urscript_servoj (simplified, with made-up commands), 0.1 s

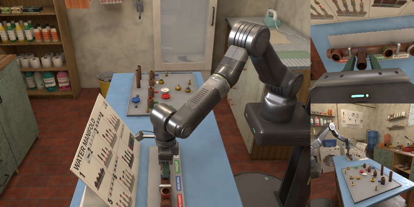R joints -41 58 57 0 65 41, 592 372 84, 0 0 -100, 0 -100 0, 42. Torso joints 496. Base. Camera 602 1077 791, 2 -85 -52, -100 -1 -3
servoj([-0.7094, 1.0156, 0.9911, 0.0006, 1.1349, 0.7079])
rq_move(158)
set_torso([0.496])
set_base([0.000, 0.000, 0.0000])

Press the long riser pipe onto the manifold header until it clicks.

servoj([-0.7097, 1.0095, 0.9881, 0.0005, 1.1439, 0.7082])
set_base([0.000, 0.000, -0.0005])
